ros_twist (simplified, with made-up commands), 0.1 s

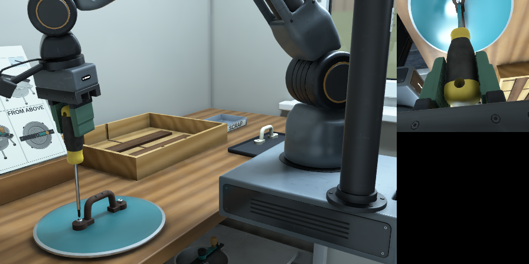R 358 368 207, 3 -15 -99, 100 6 2, 32. Base. Camera -207 797 368, 56 -79 -25, -81 -58 -1

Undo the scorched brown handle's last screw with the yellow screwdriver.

twist: {linear: {x: -0.012, y: 0.001, z: 0.003}, angular: {x: -0.03, y: 0.03, z: -2.06}}
gripper: {position: 0.022}
cmd_vel: {linear: {x: 0.000, y: 0.000}, angular: {z: 0.00}}
